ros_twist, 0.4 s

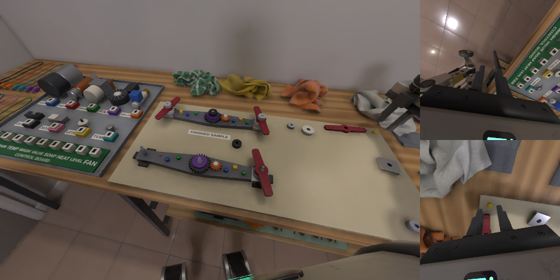R 401 -654 903, 0 0 -100, -100 -1 0, 30. L 300 430 1014, 0 0 -100, 100 -10 0, 24. Base. Head -10 49. Camera 116 -13 1269, 64 -11 -76, -17 -99 0

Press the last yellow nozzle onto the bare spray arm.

right_twist: {linear: {x: 0.004, y: 0.003, z: -0.062}, angular: {x: 0.00, y: 0.00, z: 0.00}}
right_gripper: {position: 0.030}
left_twist: {linear: {x: 0.000, y: 0.000, z: 0.000}, angular: {x: 0.00, y: 0.00, z: 0.00}}
left_gripper: {position: 0.024}
cmd_vel: {linear: {x: 0.000, y: 0.000}, angular: {z: 0.000}}
head: {pan: 0.00, tilt: 0.00}
